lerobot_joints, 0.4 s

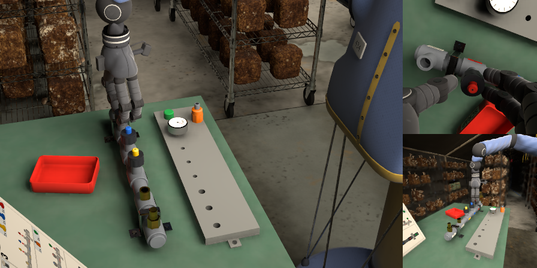R joints 122 31 -118 112 -70 21 61, 714 -125 85, 1 1 -100, -29 96 0, 35, tips 0 -29 176, 15 28 177, -15 29 178. Torso joints 571. Camera 832 1075 862, -21 -79 -58, -97 25 1
{"j1.pos": 122.2, "j2.pos": 30.7, "j3.pos": -117.6, "j4.pos": 111.7, "j5.pos": -69.9, "j6.pos": 20.8, "j7.pos": 61.1, "grip.pos": 23, "thumb_x.pos": 0.0, "thumb_y.pos": -29.3, "thumb_z.pos": 175.7, "index_x.pos": 15.2, "index_y.pos": 28.4, "index_z.pos": 177.2, "middle_x.pos": -15.2, "middle_y.pos": 28.6, "middle_z.pos": 177.6, "t1.pos": 570.7}

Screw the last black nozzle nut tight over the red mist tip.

{"j1.pos": 124.4, "j2.pos": 29.5, "j3.pos": -121.0, "j4.pos": 111.7, "j5.pos": -66.5, "j6.pos": 22.1, "j7.pos": 17.3, "grip.pos": 24, "thumb_x.pos": 0.0, "thumb_y.pos": -30.3, "thumb_z.pos": 176.7, "index_x.pos": 15.2, "index_y.pos": 29.0, "index_z.pos": 177.7, "middle_x.pos": -15.2, "middle_y.pos": 28.4, "middle_z.pos": 177.6, "t1.pos": 571.4}
